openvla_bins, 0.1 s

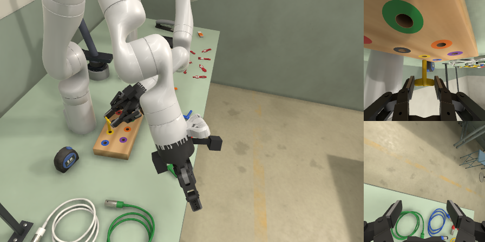R 23 160 560, 30 88 36, 14 33 -93, 85. L -236 -11 859, -73 67 -10, 62 60 -51, 41. Camera 717, 9 -70 -71

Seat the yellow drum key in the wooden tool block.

128 128 128 128 128 128 255 128 130 130 128 128 128 93
